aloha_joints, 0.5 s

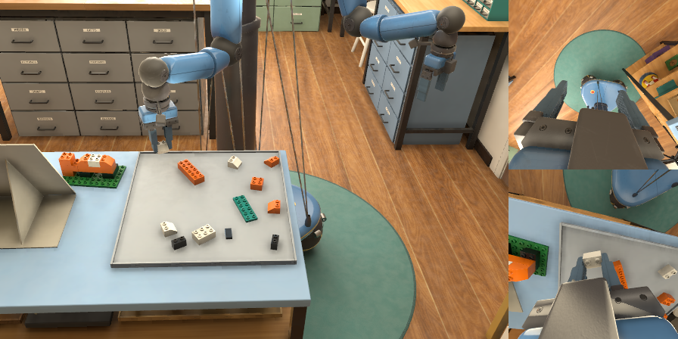R joints 75 -7 113 0 -106 122, 160 -515 927, 0 0 -100, 29 96 0, 30. L joints 0 21 92 0 -113 0, 551 218 1007, 0 0 -100, 0 -100 0, 94. Torso joints 794. Base. Camera 1158 -1092 1698, -58 55 -60, 67 74 2
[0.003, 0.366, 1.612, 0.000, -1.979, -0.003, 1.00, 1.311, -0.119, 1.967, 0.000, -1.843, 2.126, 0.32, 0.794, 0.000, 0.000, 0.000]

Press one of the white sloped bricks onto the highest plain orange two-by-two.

[0.005, 0.366, 1.612, 0.001, -1.979, -0.005, 1.00, 1.468, 0.084, 1.885, 0.000, -1.972, 1.635, 0.00, 0.794, 0.000, 0.000, 0.000]
